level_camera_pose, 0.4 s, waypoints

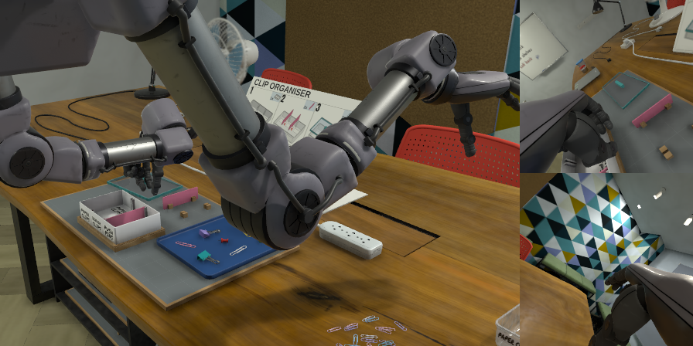R 389 253 852, 56 82 7, 77 -55 32, 96, tips 15 -12 123, 26 105 124, 5 106 125, -16 106 122, -40 102 103. L -255 495 1166, -1 100 4, 64 4 -77, 20, tips 15 -29 124, 22 -65 125, 5 -65 125, -11 -40 66, -27 -38 59. Base. Camera 589, 0 37 93, 100 0 0
R597563463556582507577445532096t500500500i500500500m500500500r500500500l500500500 L436624541499600504564504423020t500500500i500500500m500500500r500500500l500500500 B500500500

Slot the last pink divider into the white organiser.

L450628562500600500566500425020t500499500i500501500m500501500r500499499
